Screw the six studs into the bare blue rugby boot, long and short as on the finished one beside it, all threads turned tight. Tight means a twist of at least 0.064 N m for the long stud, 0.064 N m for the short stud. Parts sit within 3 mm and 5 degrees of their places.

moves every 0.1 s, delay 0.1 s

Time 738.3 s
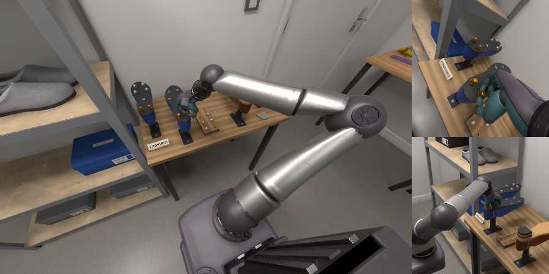C553 R485615364501600500420501560005t518533606i519561608m507544570r491540562l479539557e582555302

R501501497501565500500m500500497l500500498
R501501497501568500500i502489494m500500497r499500497l500500498
R501501497501565500500m500500497l500501498e384468453
R500500497501559500500
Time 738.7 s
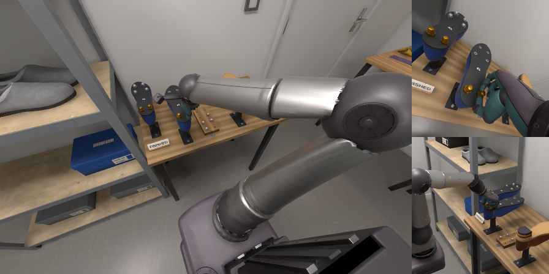C553 R485615364500600499488501599004t518533606i519561608m507544566r491540559l479539554e552532280

R500500497501553500500m500501498r500501499l500501499e390498463
R500500498501544500500t500504498i500494497m500501499
R500501498501529500500t500501500i500499500m500500501r500500501
R500500499500509500500t500498500i500502500r500499501l500499501
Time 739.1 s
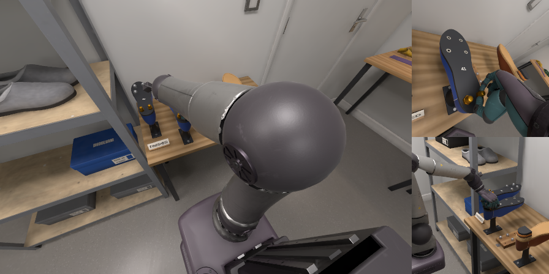C553 R485614363500600500547500588005t518533606i519561608m507544563r490541557l478541552e518529268

R501500499500484500500t500496500i500504500
R501500500500465500500t500494502i500505500
R502501500500450500500t500497500e605499534
R501501501500440500500t500498500m500500502r500500501l501500501
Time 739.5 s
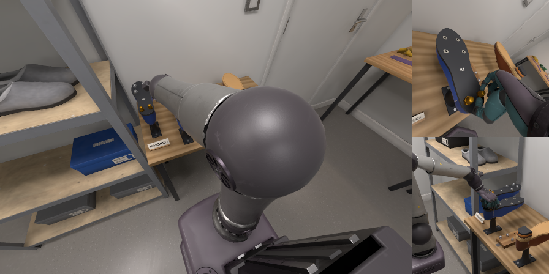C553 R486614363500600500543500590010t518529606i519565608m507544565r490540558l478540553e521528269

R500500501500435500500i499501500m500499505r500500503l501500502
R499499501501434501500
R499499501501435501500l500500502
R500500502501436501500m500500502r500500502l500500502
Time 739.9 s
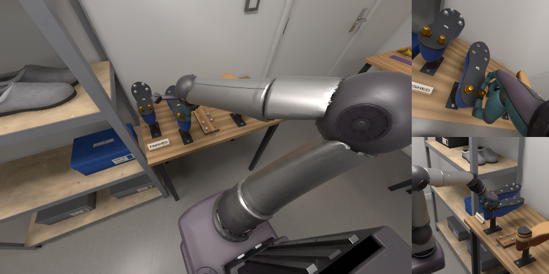C553 R485615364501600499485501599012t518528606i519566608m507543568r490540560l479540554e558535283

R500500502501436500500i499500500m500501503r500501503
R500501502500433500500m500501503r500501503l500500502
R499501501500430500500t500502500i500497500m500501504r500500504l500500503
R498502500500441501500t500505500i501495500
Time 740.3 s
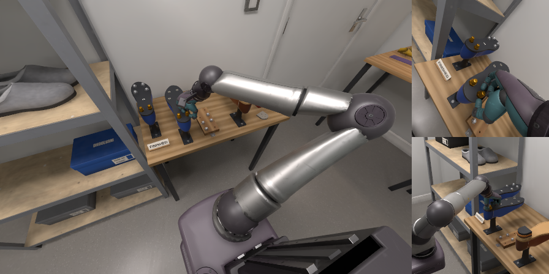C553 R485614364501600500418501557013t518527606i518567608m507544572r490540563l478540557e585560306

R499502499500460501500i501495500
R499501499i500495500
R500500498500491500500i500495500
Rt500498499i500499499
